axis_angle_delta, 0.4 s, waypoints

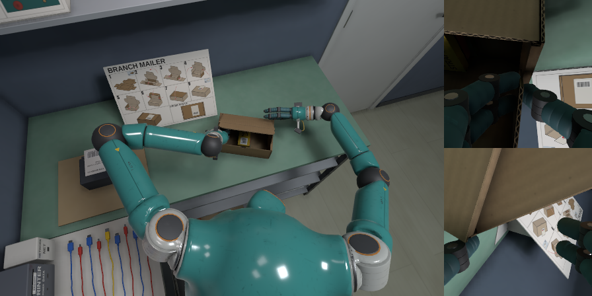R 571 -48 113, 5 94 -33, -42 32 85, 70, tips 0 -44 145, 12 43 147, -12 43 147. L 469 156 108, 67 -4 -74, 1 100 -4, 0, tips 0 9 145, 12 -6 146, -12 -7 146. Base. Camera -42 102 959, 46 4 -89, 11 -99 1

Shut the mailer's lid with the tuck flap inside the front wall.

right position: -0.8 1.9 -0.3; rotation: -0.15 -0.97 0.21 2.2; gripper: 7.0; thumb: 0.0 0.0 0.0; index: 0.0 0.0 0.0; middle: 0.0 0.1 0.0
left position: 0.0 0.0 -0.1; rotation: -0.39 0.91 0.11 0.1; thumb: 0.0 -1.0 -0.5; index: 0.0 0.6 -0.3; middle: 0.0 0.8 -0.4
